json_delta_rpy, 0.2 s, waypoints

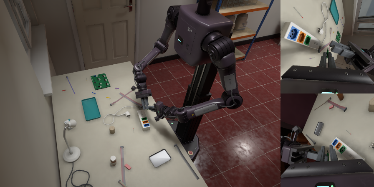R 367 42 169, 8 73 -68, 56 -59 -58, 15. L 331 43 152, 36 -79 -49, 15 -47 87, 5. Base. Camera 765 848 1178, -29 -66 -70, -93 37 4

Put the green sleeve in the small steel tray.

{"right": {"position": {"x": 14.6, "y": -0.2, "z": 13.1}, "rotation": {"roll": -0.3, "pitch": 0.2, "yaw": 0.2}}, "left": {"position": {"x": 0.6, "y": 14.3, "z": -4.6}, "rotation": {"roll": 1.0, "pitch": 5.1, "yaw": 2.4}, "grip": 0.00}, "base": {"forward": 0.6, "left": 0.3, "turn_left": 0.0}}
